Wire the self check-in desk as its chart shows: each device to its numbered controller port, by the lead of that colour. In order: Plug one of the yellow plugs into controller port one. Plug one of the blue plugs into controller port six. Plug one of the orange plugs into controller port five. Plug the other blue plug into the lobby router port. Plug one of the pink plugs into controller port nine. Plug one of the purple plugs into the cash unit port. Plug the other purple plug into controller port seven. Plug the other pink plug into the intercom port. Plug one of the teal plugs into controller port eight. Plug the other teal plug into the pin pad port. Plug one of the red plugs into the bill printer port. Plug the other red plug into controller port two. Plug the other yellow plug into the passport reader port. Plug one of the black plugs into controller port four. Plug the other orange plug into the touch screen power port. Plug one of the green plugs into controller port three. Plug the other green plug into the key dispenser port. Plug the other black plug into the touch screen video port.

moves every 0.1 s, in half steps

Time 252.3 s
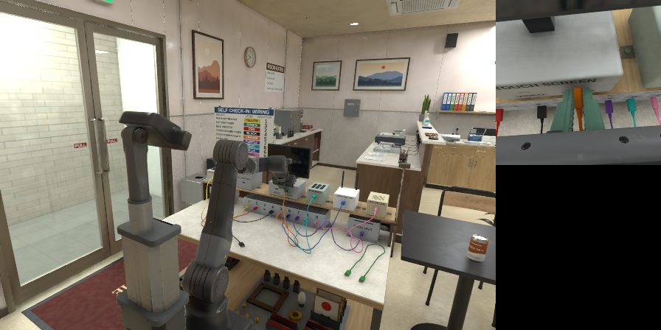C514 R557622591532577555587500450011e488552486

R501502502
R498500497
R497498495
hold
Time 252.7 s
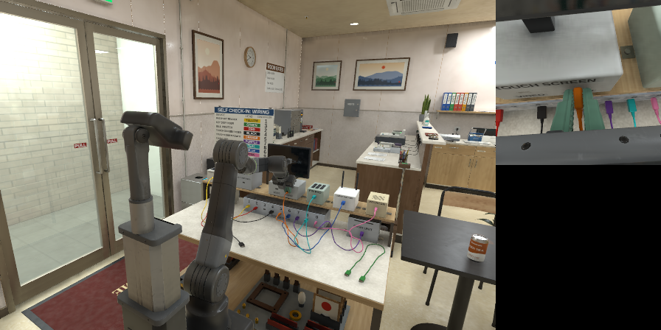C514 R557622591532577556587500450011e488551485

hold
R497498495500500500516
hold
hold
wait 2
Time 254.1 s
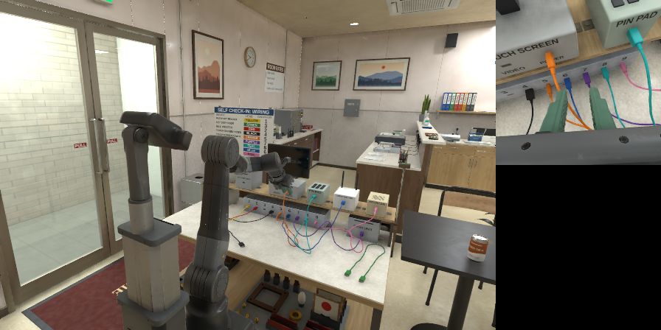C514 R554617570543577546573500431027e481546469

R525512453498538501500
R525510453498538501500
R524510451498540501500
R523512452498540501500
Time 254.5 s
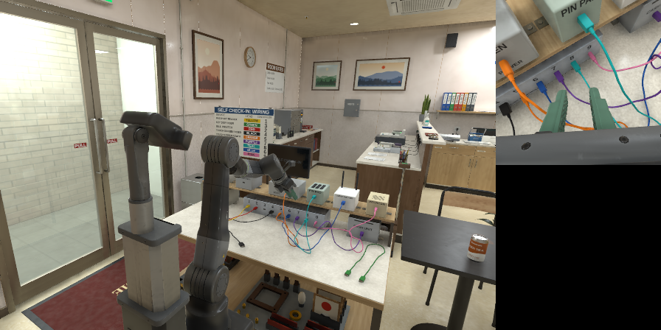C514 R560619560554578531550500413027e481546469

R523512452498538501500
R523512452499538503500
R522512450499540503500
R522512450498540501500
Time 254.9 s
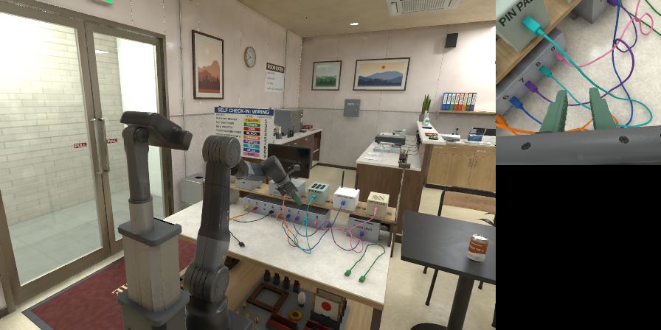C514 R565622549559579514523500403027e482546470

R522510450498538501500
R522510450499538503500
R520512451499538503500
R520512451499538503500
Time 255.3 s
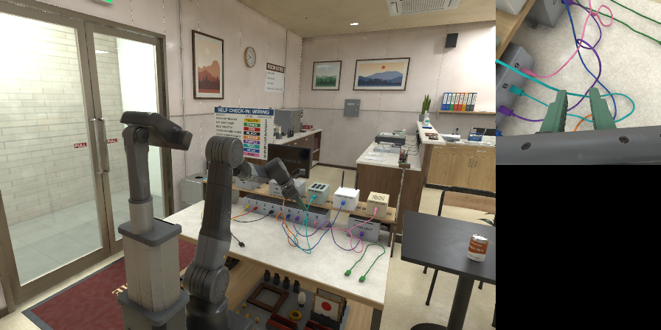C514 R570625539559581497494500400027e484547472

R518510452500540500500
R517510450500540500500
R518512452501538502500
R518512452501538502500
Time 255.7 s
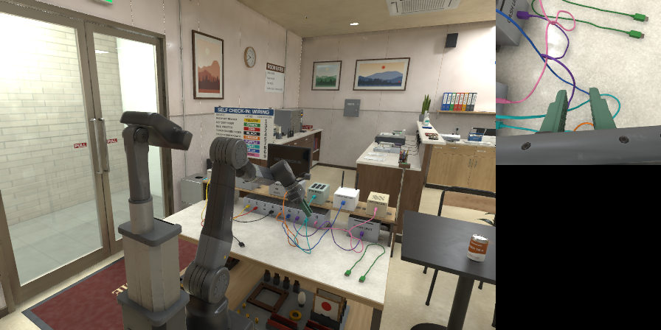C514 R574628529555581480465501406027e487548474

R517510450501538502500
R516510451499538503500
R517510453501540502500
R517512453501540502500
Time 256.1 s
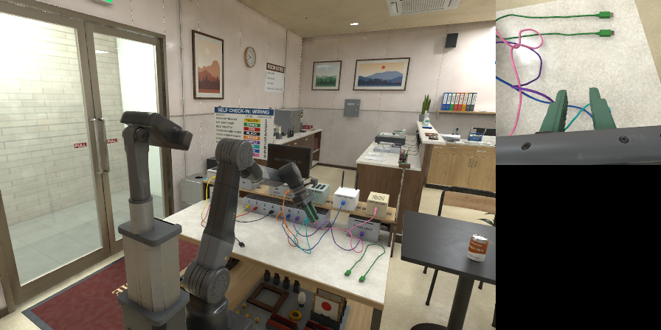C514 R578630519546582466440501420027e492549477

R516512451501538502500
R517510453501538502500
R515510454500538500500
R515512454500538500500
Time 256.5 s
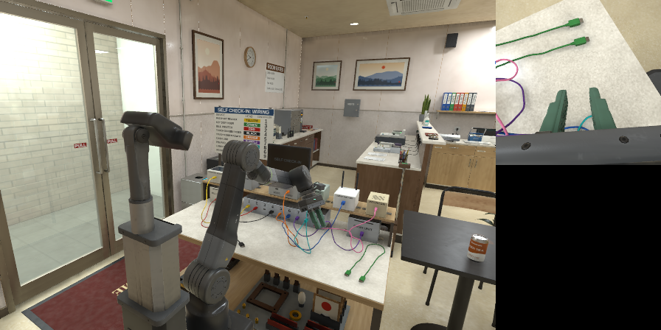C514 R582633509533583455419500441027e497551479

R515510454503538501500
R515510454503538501500
R513510455501538502500
R513512455501540502500
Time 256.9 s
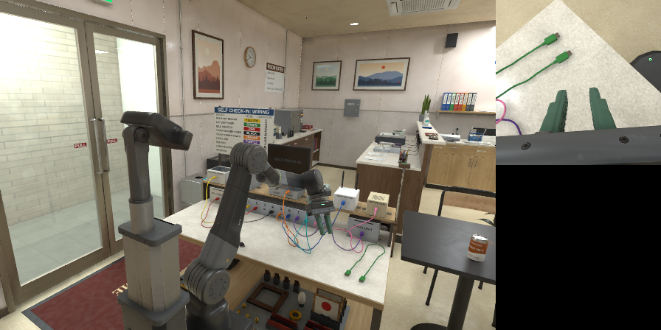C514 R585636499518584449406500467027e504553480

R514512457502540499500
R514510457502538499500
R514510457503538501500
R514510457503538501500
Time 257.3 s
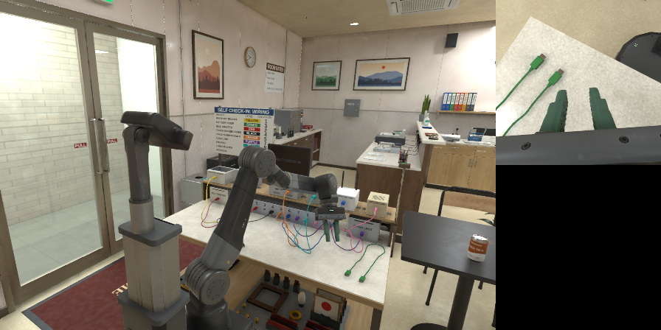C514 R589638490502585448400500496027e511556479

R514510457500538500500
R514512461500538500500
R516516468502538499500
R518518475502538499500
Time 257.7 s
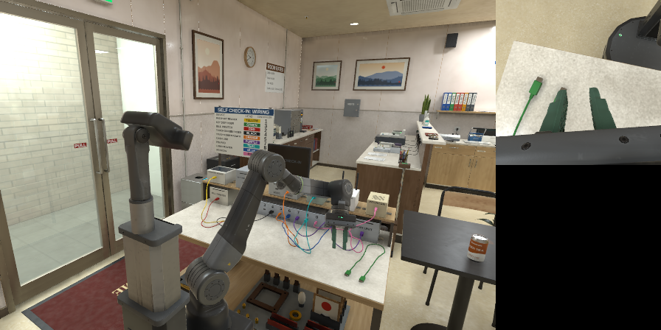C514 R593642482487586450403500524027e519559478

R520522483502538499500
R524526493500538500500
R525530499500538500500
R525532504500538500500
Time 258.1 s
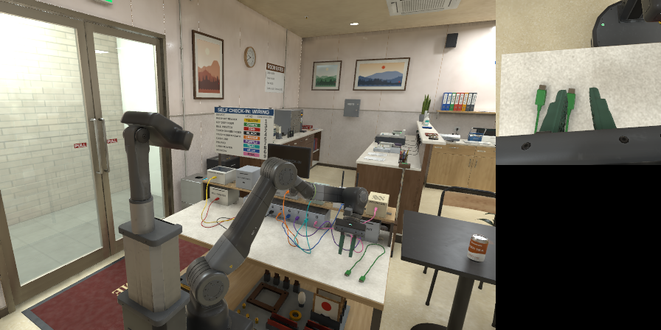C514 R598648481473586456414500551027e530566479

R526530505500538500500
R522526506499532498500
R516520504499524498500
R508512502500514500500
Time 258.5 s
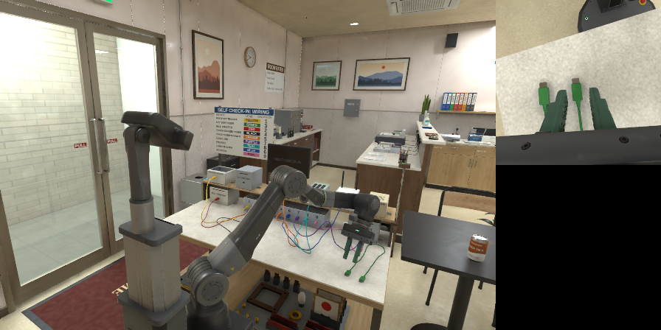C514 R603653482465585462427500569027e539574480

hold
hold
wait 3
R497498502
hold
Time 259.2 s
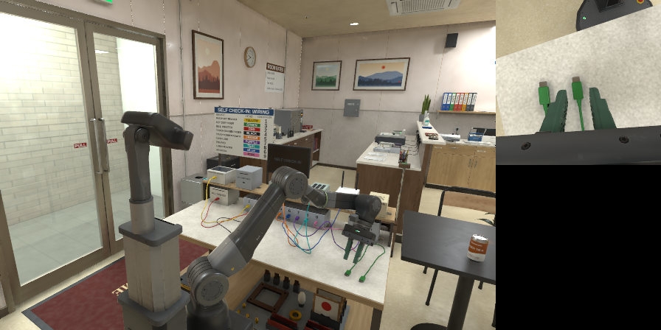C514 R603654482464585463428500569027e540575481

hold
hold
R492514491502496499500
R487530482502492499500
